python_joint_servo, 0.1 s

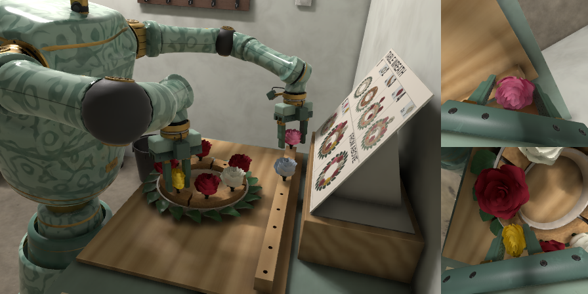R joints 108 24 -105 127 -129 100 -62, 380 -81 71, 9 -8 -99, 71 71 0, 33. L joints 101 43 -97 80 117 -89 18, 613 272 65, 9 -8 -99, 70 71 1, 70. Torso joints 229. Base. Camera 647 -760 523, -22 87 -44, 96 26 5
right.servo_j([1.878, 0.422, -1.827, 2.220, -2.250, 1.745, -1.088])
right.gripper.move(0.033)
left.servo_j([1.761, 0.755, -1.692, 1.389, 2.038, -1.550, 0.312])
left.gripper.move(0.070)
torso.move(0.229)
base.move(0.000, 0.000, 0.000)

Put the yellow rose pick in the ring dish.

right.servo_j([1.876, 0.422, -1.829, 2.219, -2.252, 1.744, -1.087])
right.gripper.move(0.030)
left.servo_j([1.761, 0.753, -1.691, 1.385, 2.039, -1.551, 0.310])
